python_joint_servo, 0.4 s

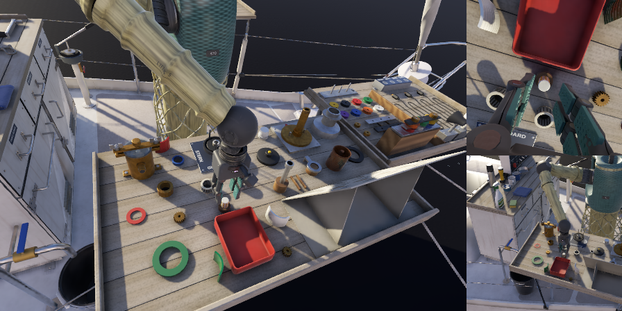R joints 126 31 35 94 -57 -59 45, 805 -240 85, -1 0 -100, -12 -99 0, 40. Torso joints 617. Base. Camera 1131 -471 629, -57 41 -71, 48 87 12
arm.servo_j([2.195, 0.549, 0.619, 1.637, -0.994, -1.036, 0.780])
arm.gripper.move(0.040)
torso.move(0.617)
base.move(0.000, 0.000, 0.000)

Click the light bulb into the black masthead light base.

arm.servo_j([2.154, 0.542, 0.606, 1.638, -1.022, -0.984, 0.795])
